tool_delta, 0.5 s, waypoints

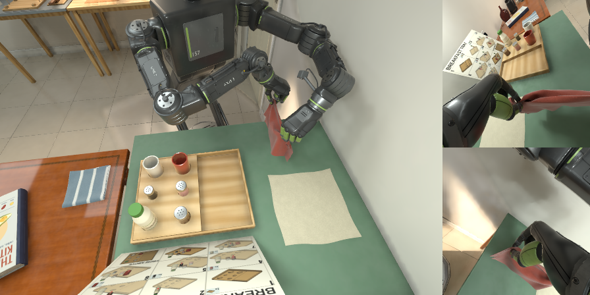R 192 549 605, -1 100 0, 99 1 11, 0, tips 16 41 123, 16 55 124, 7 45 63, -10 43 56, -22 42 51. L 211 551 423, 0 100 0, 85 0 52, 0, tips 15 -37 124, 17 -51 124, 6 -45 62, -10 -43 56, -22 -42 51. Base. Camera 1465, -2 82 58, 100 3 0

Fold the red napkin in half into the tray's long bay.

R500499460t501510497i502490496m500500500r500500501l500500500 L500500459t502486495i501511496m500500501r500500500l500500500
